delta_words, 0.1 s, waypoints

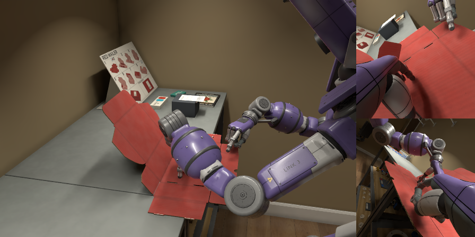R 203 581 1118, -34 87 -35, -60 -49 -63, 0, tips 32 78 95, 29 110 121, 5 41 64, -10 38 58. L 13 570 994, -1 100 2, -12 2 -99, 65, tips 15 10 123, 16 -96 126, 6 -44 75, -10 -41 66. Base. Camera 1385, 0 37 93, 100 0 0

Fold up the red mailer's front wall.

R right 45 down 34 near 81 tipaway 0 open 1t500501500m500500501r500500500 L right 1 down 16 near 2 tipnear 1 tipright 1 close 3t503499501i499503501m500500500r500500500 B500500500
